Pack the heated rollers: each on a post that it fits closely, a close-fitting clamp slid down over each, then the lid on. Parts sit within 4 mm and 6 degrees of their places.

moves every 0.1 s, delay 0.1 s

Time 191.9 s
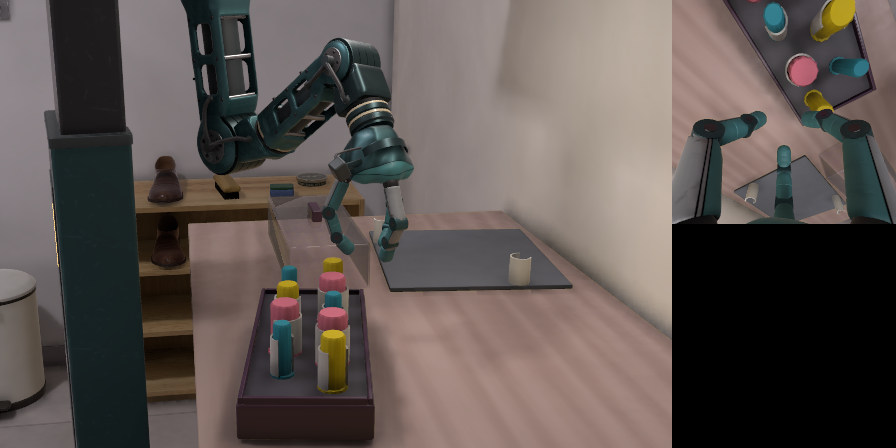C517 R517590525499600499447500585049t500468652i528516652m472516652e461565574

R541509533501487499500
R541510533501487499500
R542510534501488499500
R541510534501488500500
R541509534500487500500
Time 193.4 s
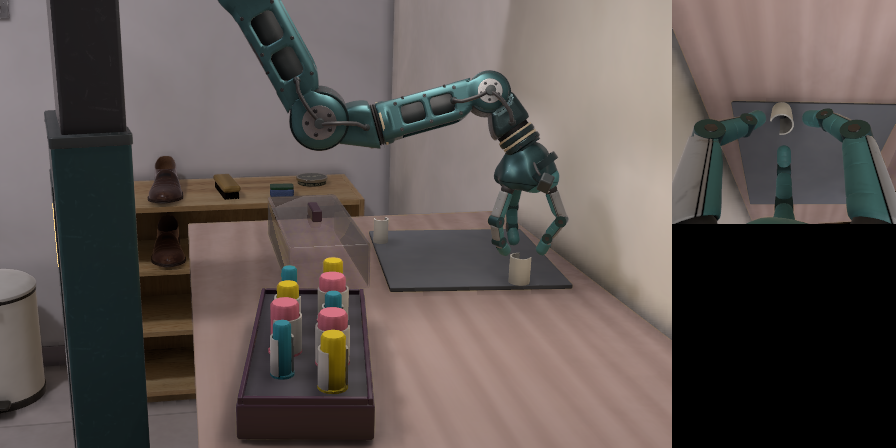C517 R574606575499600499409499541050t500467653i529517653m472516652e493556580

hold
hold
R500507500t500504500i497498500m502499501
R500513500501500499500t500506500i495497500m503498501
R500514500t500506500m504498501
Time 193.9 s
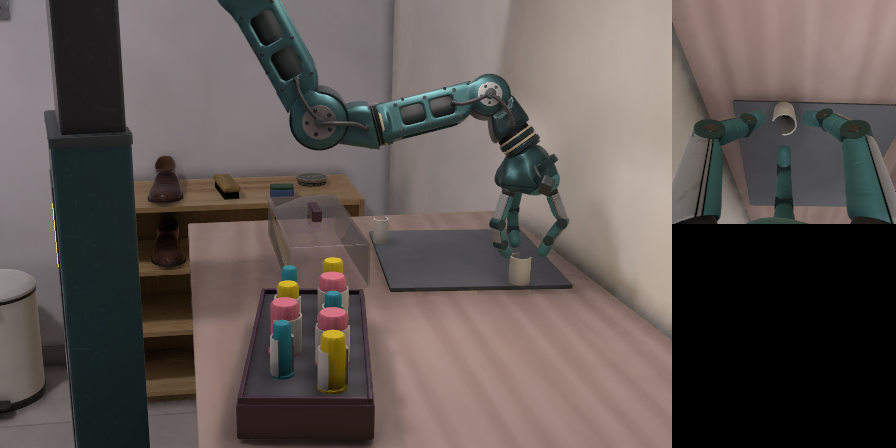C517 R574608575500600499408500540047t500468653i528516653m472516653e492557580

R500512499t500506500i495497500m505497500
R500507500t500506500i495497500m505497500
Rt500506500i495497500m506497500
Rt500506500i495497500m505497500
R500498500t500501499i499499499m503498499
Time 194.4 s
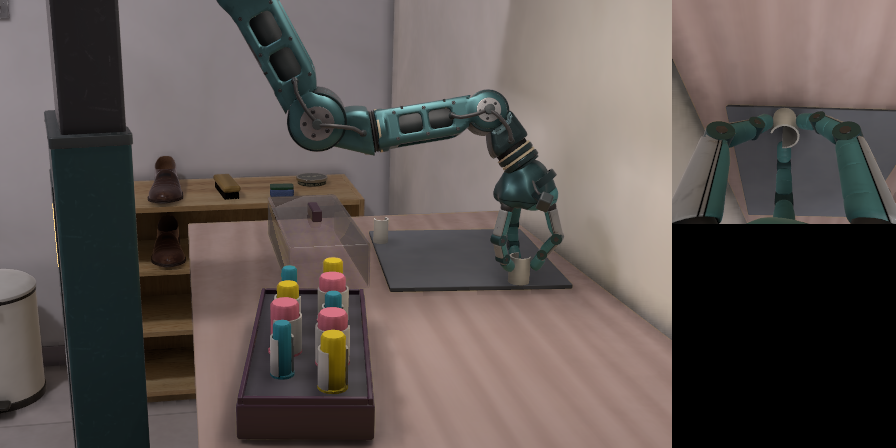C517 R574612575500600500408500540031t500477653i521512653m478512653e492557579

R499493499t500505498i494496497m506496497
R496486497500501500500t500509496i488493494m512493494
R485481491500503500500t500512495i485491493m515491493
R473478483500504500500
R463479477500507500500
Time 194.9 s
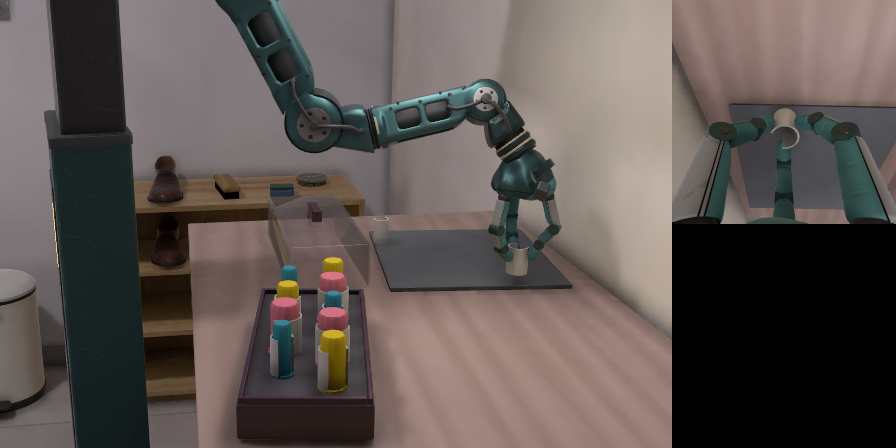C517 R570606572501600500410501543028t500479652i520511652m480512653e487559578

R457482473500510501500m514492493
R455485472500512501500
R456485472500512501500
R456485472500512501500
R456486472500511501500
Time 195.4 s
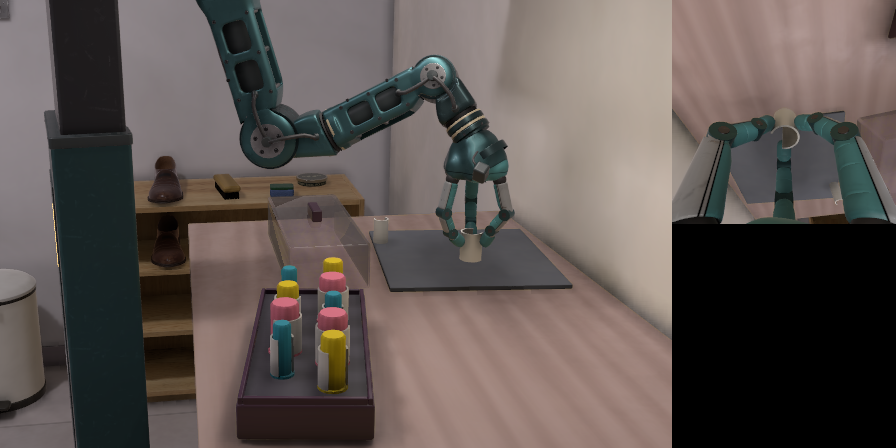C517 R547596557501600500420501559028t500479652i520511652m480512653e470564575

R455486472500511501500
R455485472500512501500
R456485472499512501500
R456485472499511501500
R456485472500511501500
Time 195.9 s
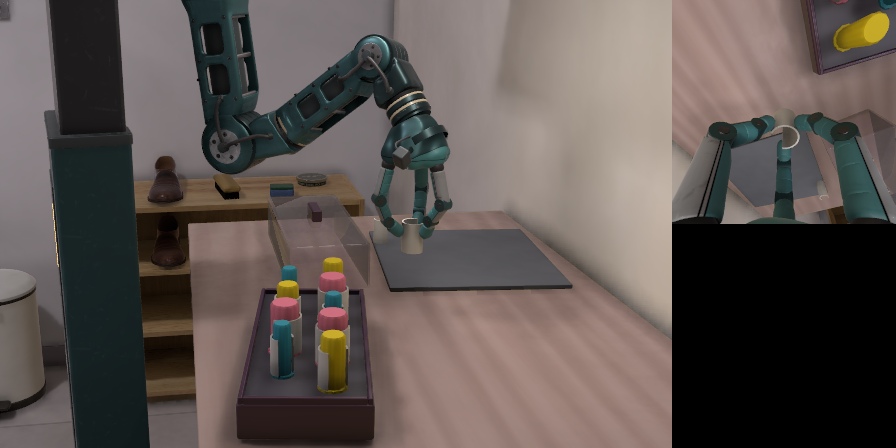C517 R523588542501600500434501575028t500479652i520511652m480512653e458565576

R456486472500512501500
R458489473499511501500
R462493475499510501500
R473502482500506501500
R485509490
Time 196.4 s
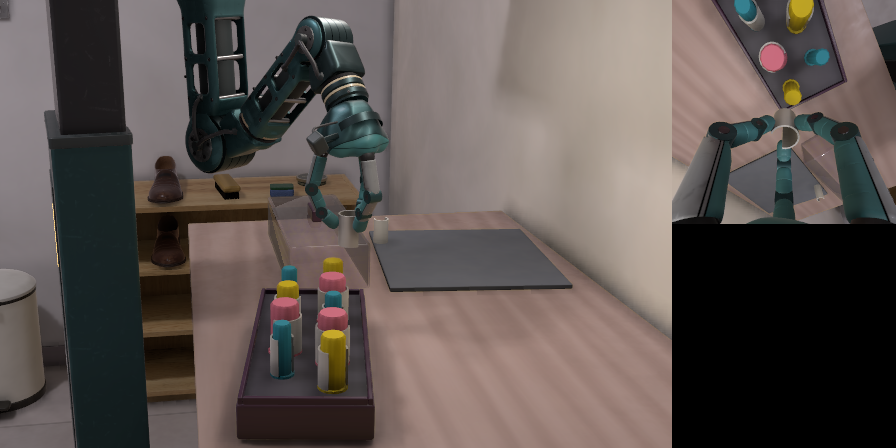C517 R501582527501600500450500587028t500479652i520511652m480512653e454566578

R494508496
hold
hold
hold
R500502499499501500500
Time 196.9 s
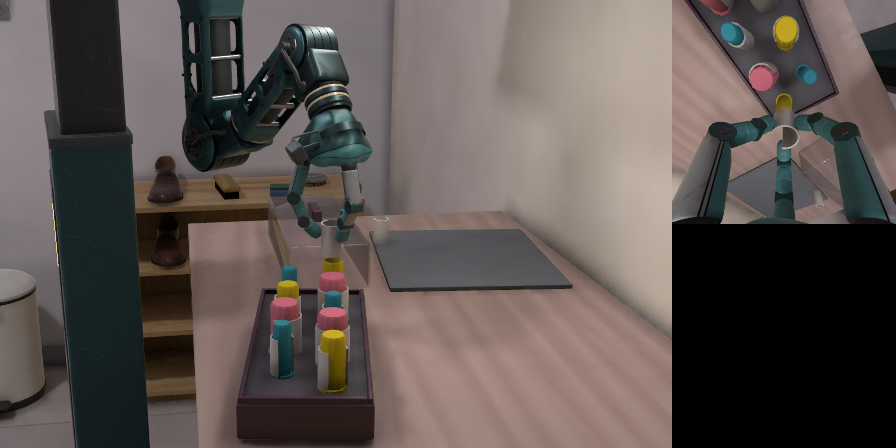C517 R499585526500600500450500587028t500479652i520511652m480512653e453566579

R500506498
R500511499
R500516500
R500521500
R500525500
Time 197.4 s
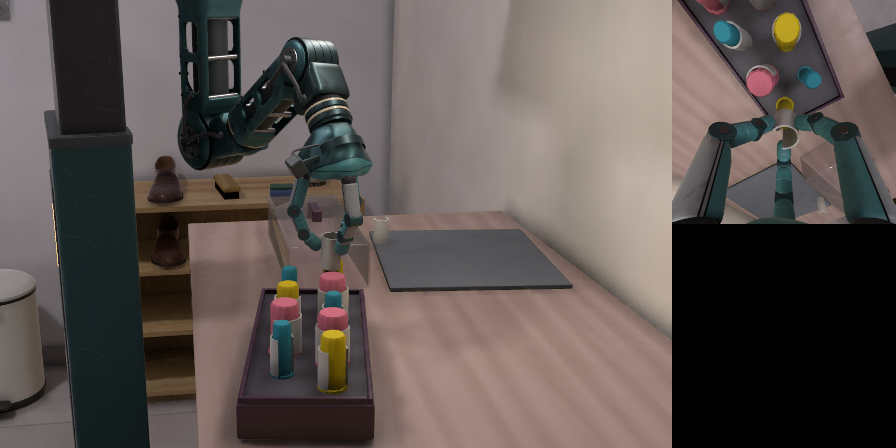C517 R499591525500600499451501587028t500479652i520511652m480512652e450565582

R500526500
R500524500
R500519500
R500513500
R500506500
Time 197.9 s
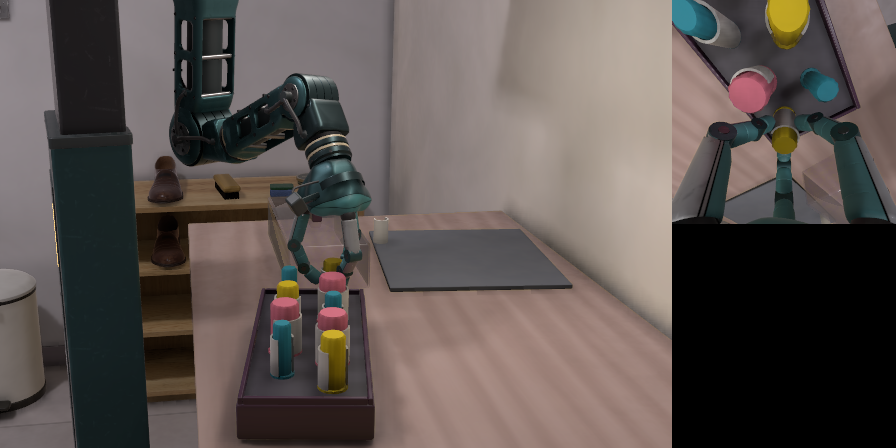C517 R499602525500600499451501587028t500479652i520511652m480512652e446565586

R500502500
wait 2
R500501500t500505498i493496497m507496497
Rt500499500i499500500m501500500
R500500500i501500500m499500500
R500499500t500499500i501501500m499501500
R500491500t500498500i502501500m498501500
R501481501t500497500i502501500m498501500
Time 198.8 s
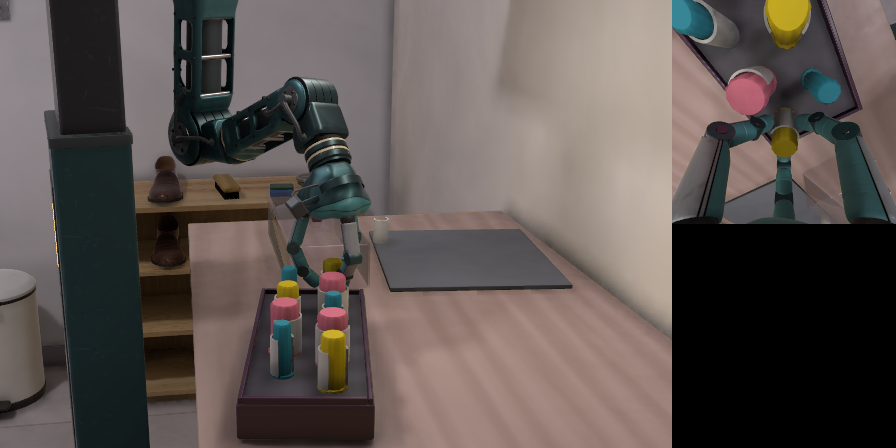C517 R499602525500600499451501587032t500477653i521512653m478513653e446565586

R502471507t500493500i505503500m495503500
R504468516500499500500i504502500m496502500
R508476530500496500500
R512488543500494500500
R513495550501493500500
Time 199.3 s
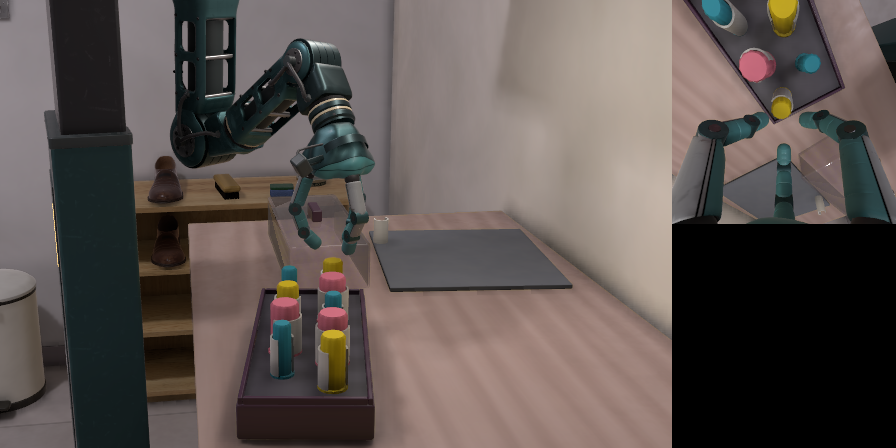C517 R501589535500600499448501585044t500470653i526515653m474515653e445565584

R513498551501492500500
R513499550501492500500
R513500550501492500500
R514499550501492500500
R514499550501492500500
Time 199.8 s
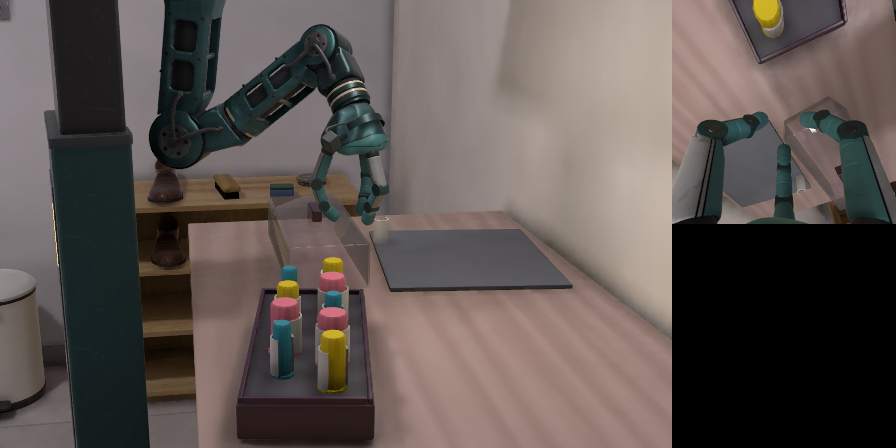C517 R508587562501600499436501577044t500470653i526515653m473515653e441564578

R514499550501492500500
R513500550501492501500
R513500547501493501500
R512501541501494500500
R508504530501496500500
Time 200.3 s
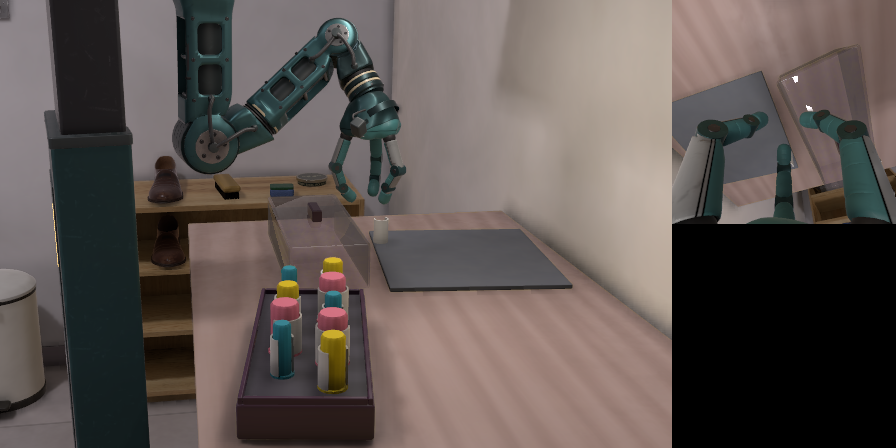C517 R514587588500600499426501567044t500470653i526515653m473515653e452566577

R504507517
R502505507
hold
hold
hold
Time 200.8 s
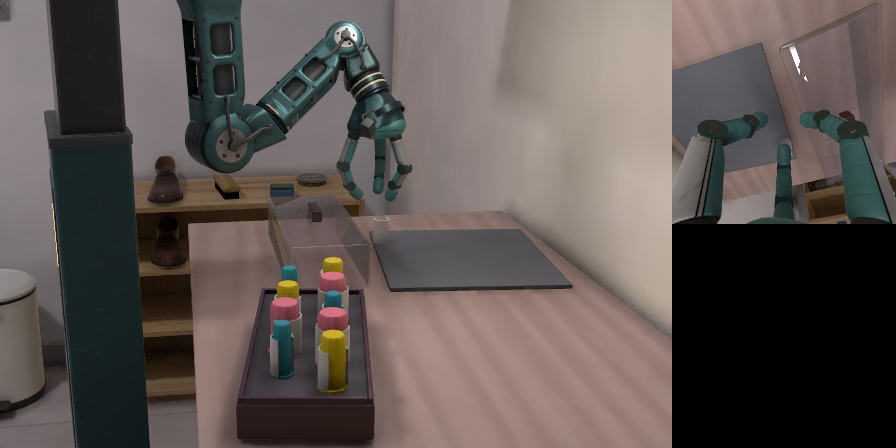C517 R516589595500600499424501565044t500470653i526515653m473515653e454566578

hold
R501500501 B499500498
R502500502 B497500496
R504500503500499500500 B496500495
R504500503 B495500493
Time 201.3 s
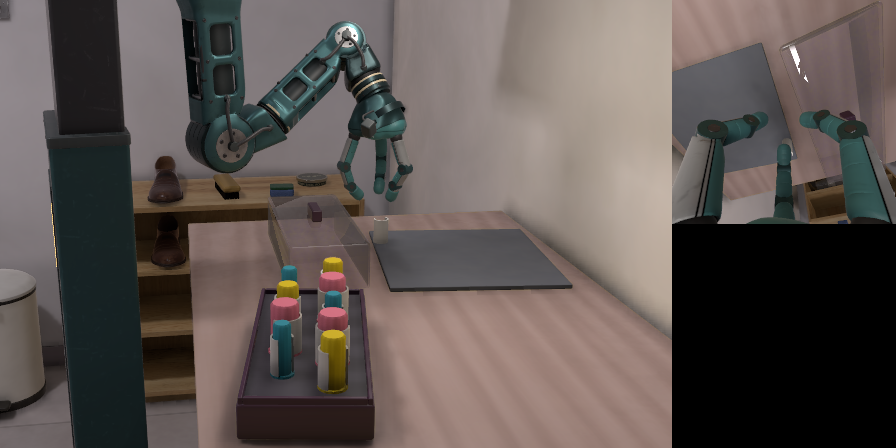C517 R516589595500600500424500566044t500470653i526515653m473515653e454566578

R505500505500499500500 B493500491
R507500506500499500500 B491500489
R508500507500498500500 B491500488
R508500509500498500500 B490500487
R509500510500498500500 B488500486
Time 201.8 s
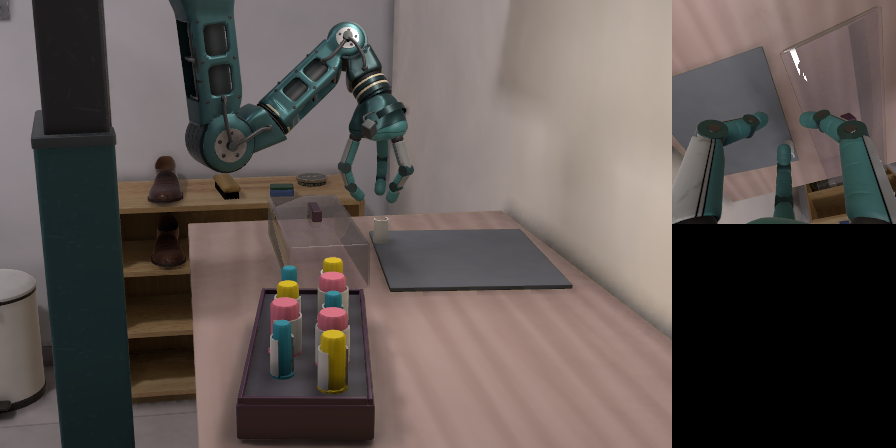C517 R517589594500600499425500567044t500470653i526515653m473515653e454565578

R510500511500497500500 B487500484
R510499512501497499500 B487500483
R510499512501497499500 B486500482
R511500513500497500500 B485500481
R512500515500496500500 B484500480
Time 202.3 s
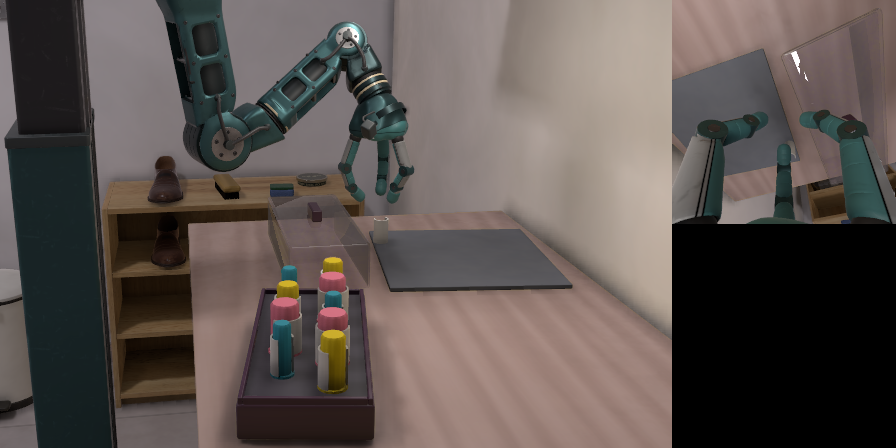C517 R517589592500600500426500567044t500470653i526515653m473515653e453565578

R513500515500496500500 B484500479
R513500515500496500500 B484500479
R513500516500496500500 B484500479
R512500516500496500500 B483500479
R512500517500496500500 B483500478
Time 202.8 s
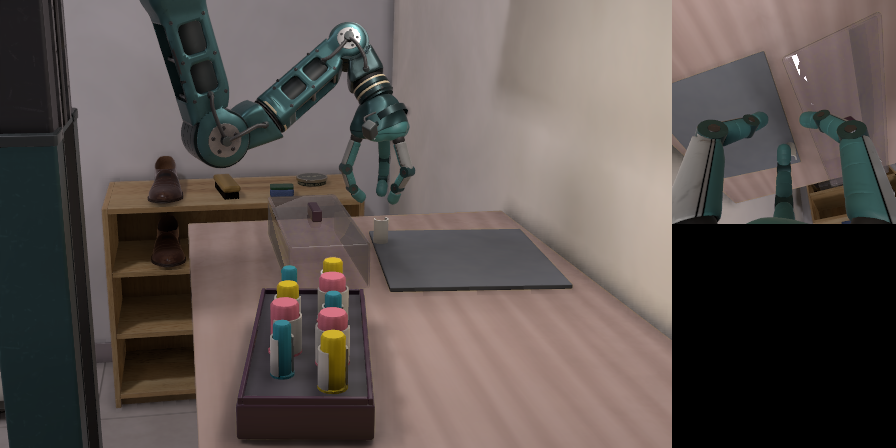C517 R517589592500600499426500567044t500470653i526515653m473515653e452563578

R512500517500496500500 B483500478
R513499516501496499500 B483500478
R513499516501496499500 B484500479
R511500517500496500500 B484500480
R511500517500496500500 B485500481
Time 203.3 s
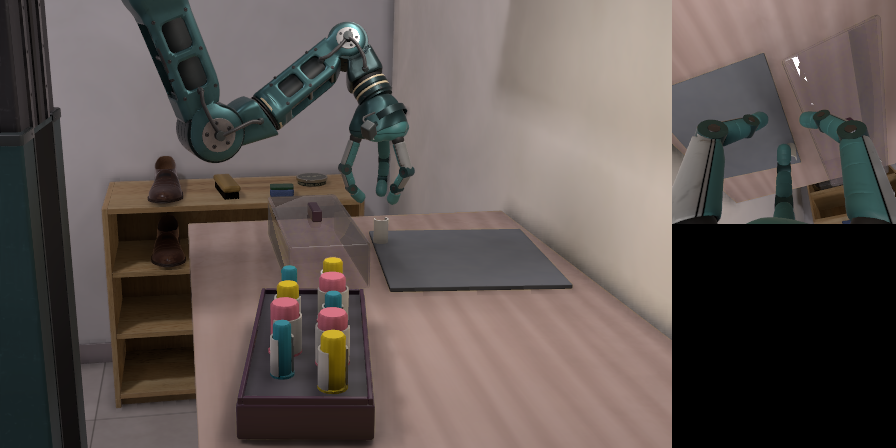C517 R517589591500600499426500568044t500470653i526515653m473515653e450561578

R511500516500496500500 B485500481
R510500515500496500500 B486500482
R509500514500497500500 B487500483
R508500514501497500500 B488500484
R508500514501497500500 B489500486
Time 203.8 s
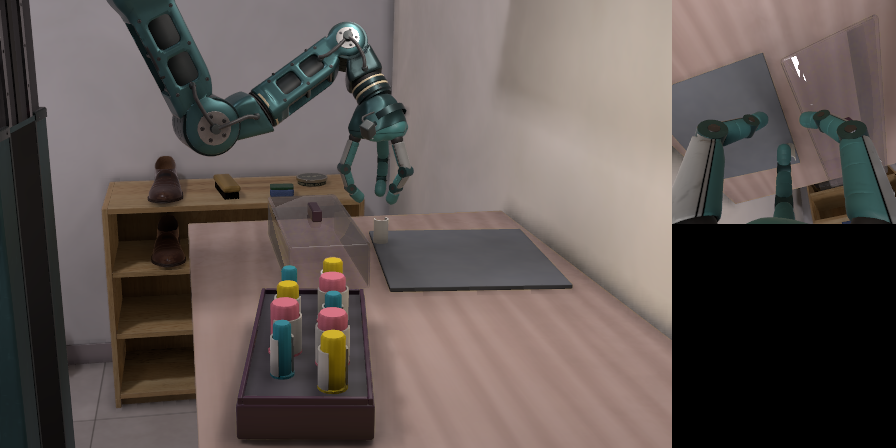C517 R516589591500600500426500568044t500470653i526515653m473515653e449559579

R508500513500497499500 B490500488
R506500512500497499500 B492500490
R505500511500497500500 B493500491
R504500509500498500500 B494500492
R503500507500498500500 B495500494
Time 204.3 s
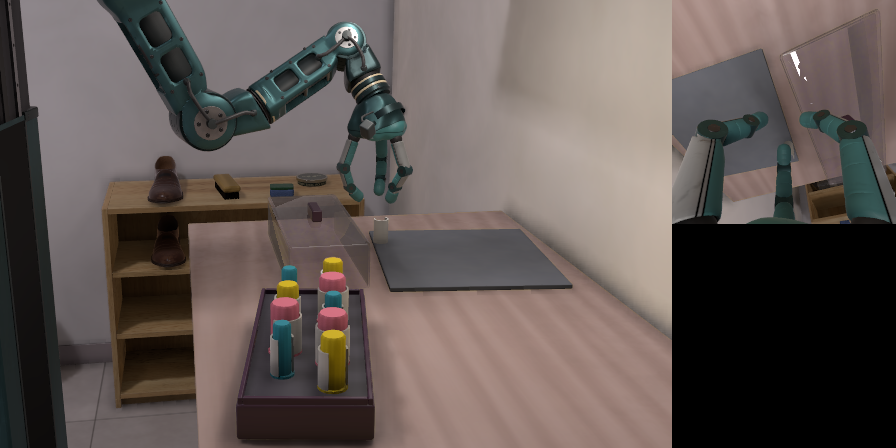C517 R516589593500600500426501567044t500470653i526515653m473515653e447557580

R501500506 B496500496
R501500505500499500500
R500500504500499500500
R500500504500499500500
hold
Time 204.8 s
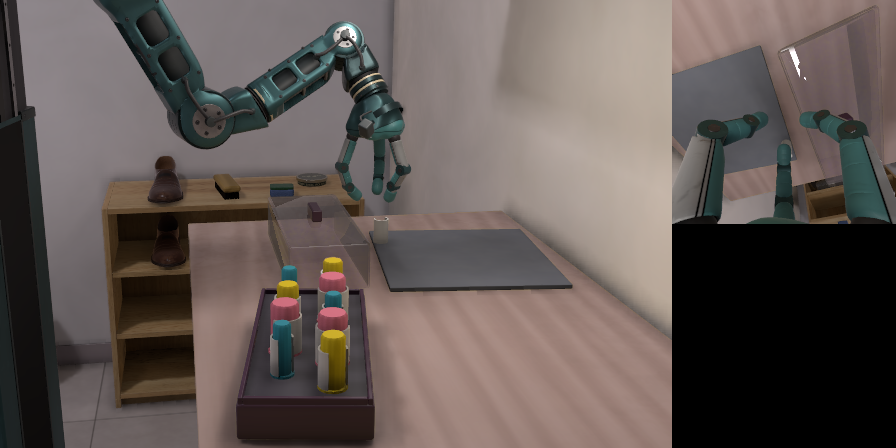C517 R515589595500600499424501566044t500470653i526515653m473515653e447557580

hold
hold
R501496506t500501500m501499500
R502494513500501500500
R504500522500506500500
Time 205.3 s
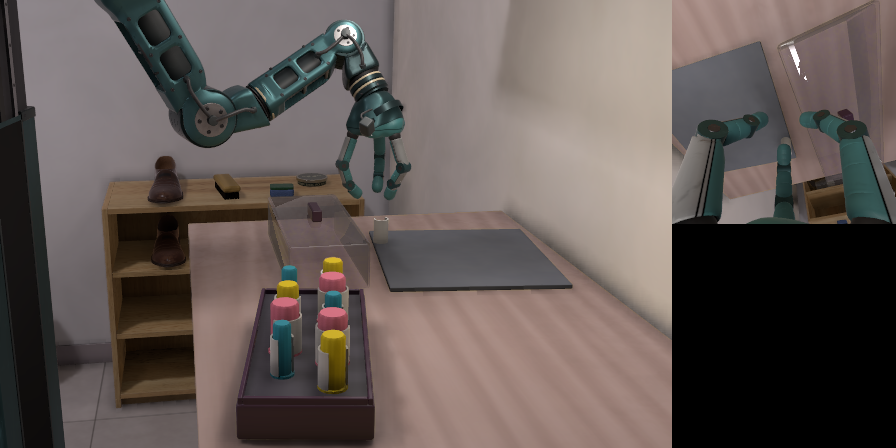C517 R516588598501600500425501566043t500470653i526515653m474515653e448556582

R505510528500512500500
R505516530500516500500
R505518530500517500500
R505518530500518500500
R506518530501517500500
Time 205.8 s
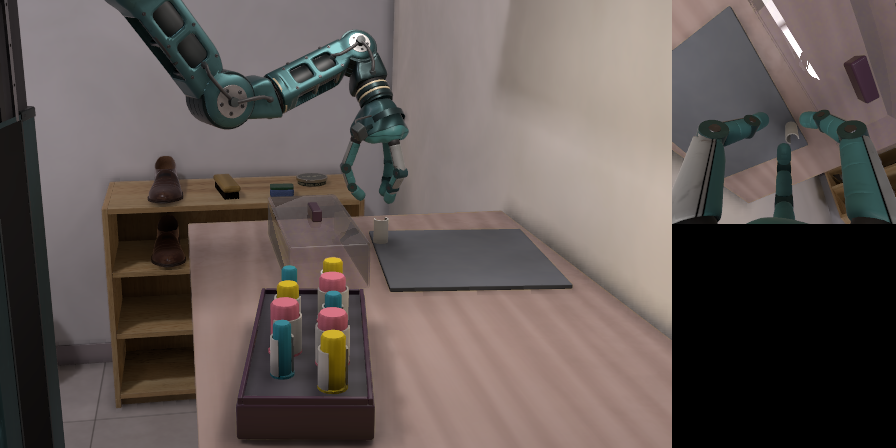C517 R518596613500600499446501584043t500471653i526515653m474515653e455549593

R506519530501516500500
R505519527501514500500
R503517519500508500500
R501514511
R500508505
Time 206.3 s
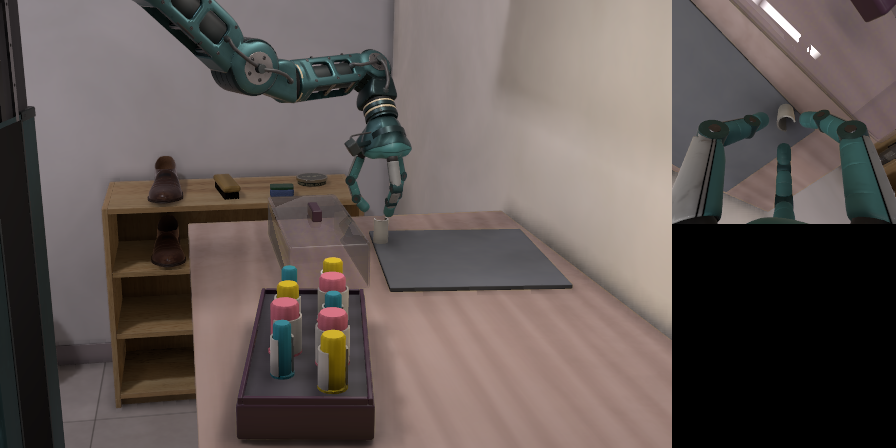C517 R520605626500600499463500593043t500471653i526515653m474515653e462538602

hold
hold
R500507500501500499500t500503500i497498500m503498500
R501513500t500505500i495497500m505497500
R500515499t500505500
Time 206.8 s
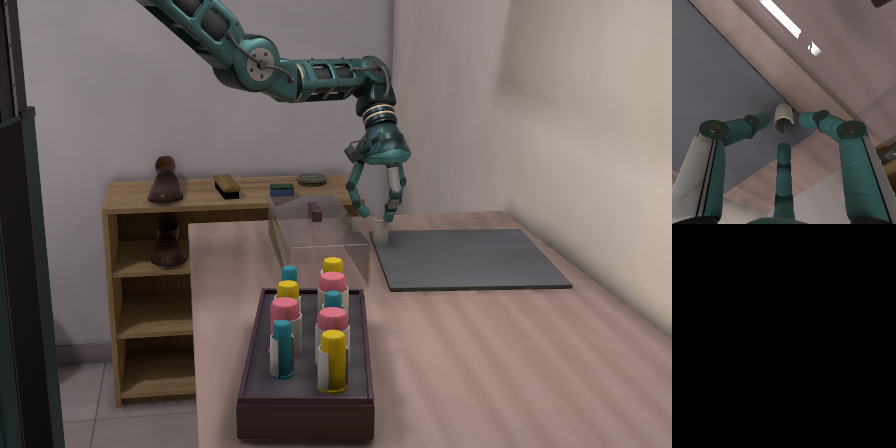C517 R520609626500600500463500593038t500473653i524514653m477514653e462538603

R501512500t500505500i495497500m505497500
R500507500t500505500i495497500m505497500
Rt500505500i495497500m505497500
Rt500505500i495497500m505497500
R500499500t500500499i499500500m505497500
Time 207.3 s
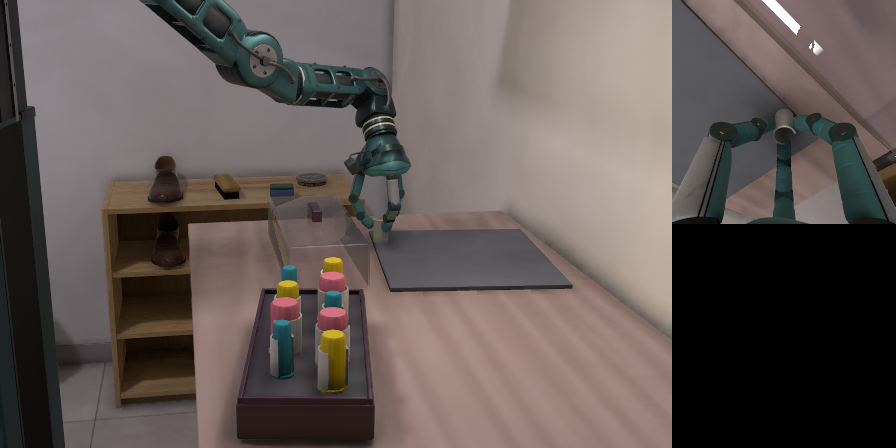C517 R521612626501600500463500593024t500480653i518511653m483510653e463536603

R500493500t500504498i494497497m506497497
R500484499t500508496i489494494m510494494
R498472493t500509497
R495464484
R489467470500499500500t500508497i489493495
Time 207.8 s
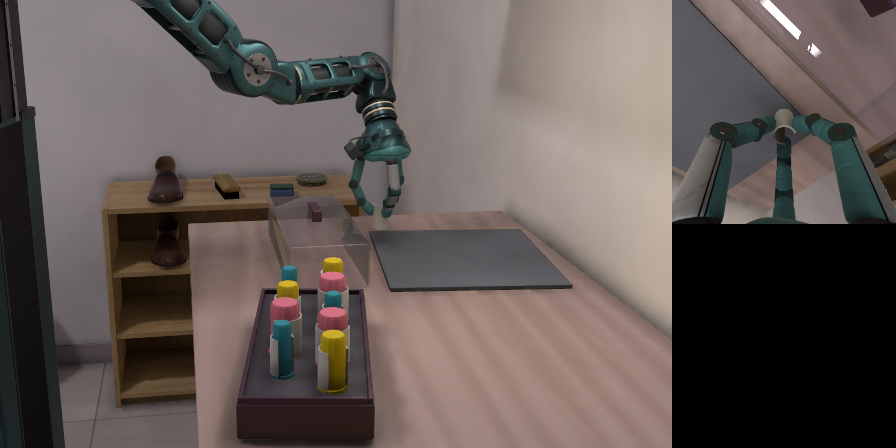C517 R520601623501600501463500593022t500480652i517510653m484509652e460542599

R484475457500498501500t500509496i488492494m511494494
R482484449500498501500t500510495i486492493m512493493
R481489447500498500500t500511495i486491492m513493493
R481492446499497500500i486491492
R481493448499497501500i486491492
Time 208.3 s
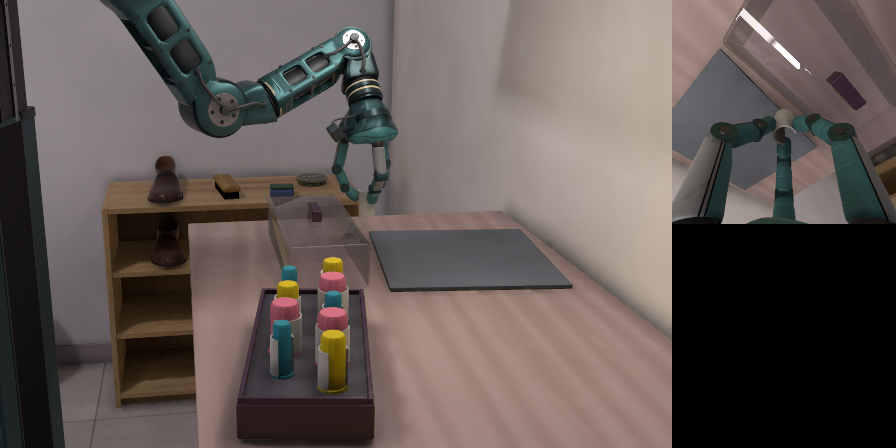C517 R511592597501600501459499591021t500481652i517510652m485509652e448555583

R481494448499497501500i486491493
R482494447
R482494447500498500500
R481494447500497500500
R482494448499497500500
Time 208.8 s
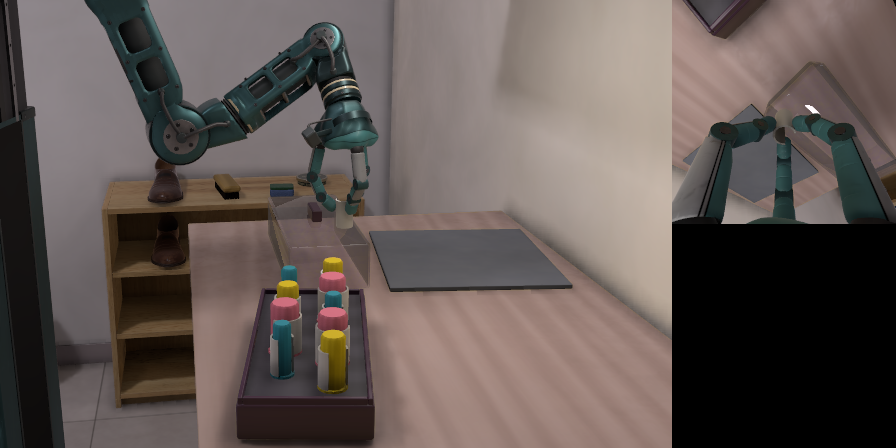C517 R501588568501600502455499589021t500481652i517510652m485509652e436562570

R482494448499497500500
R482494448
R481493448499498500500
R482493448499497500500t500509496i488492494m510494495
R482494448499497500500t500508497i489492495m509495496
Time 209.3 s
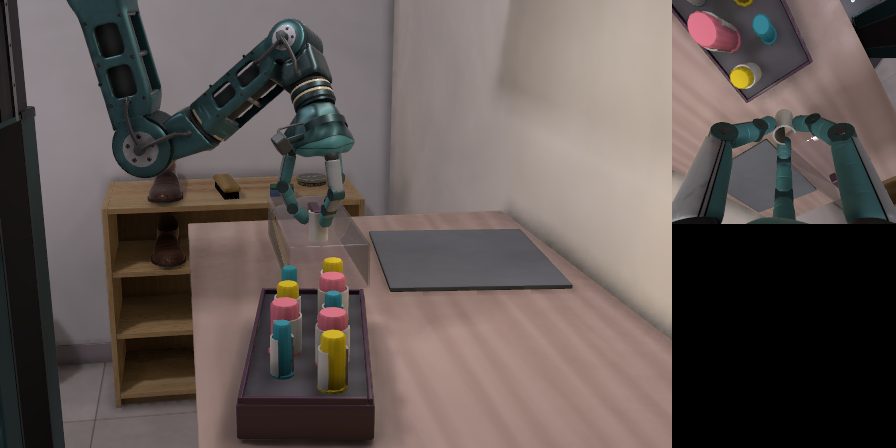C517 R492585539501600501450499587021t500481652i517510652m485509652e429564562

R482495450499498500500t500507497i490493495m508495496
R484496456499498500500t500508497i489492494m510495495
R489500468i489492494
R494505480t500507497i490493495m508495496
R497505491i490493495
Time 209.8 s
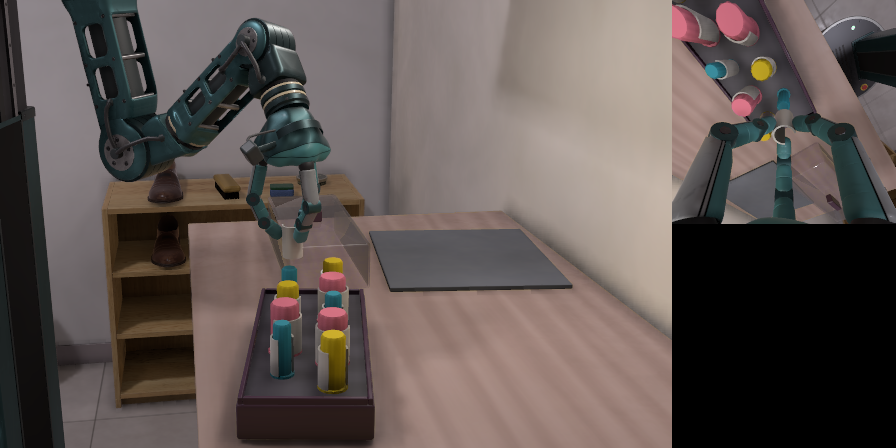C517 R485584519501600501448500585022t500480652i517510652m484509652e426564557

Ri490493495
Ri490492495
Ri490492495
R500500500i490492495
R500503500499499502500i490492495
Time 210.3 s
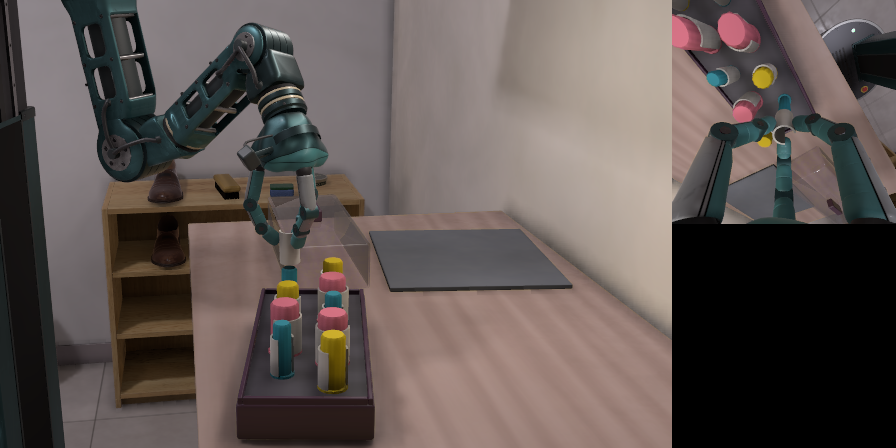C517 R485585518501600500448500585022t500480652i517510653m484509652e426564557

R501506501i490492495
R501511501499500501500i490492495
R500516500i490492495
R500520500i490492495
R499524500t500508497i490492495m509495496
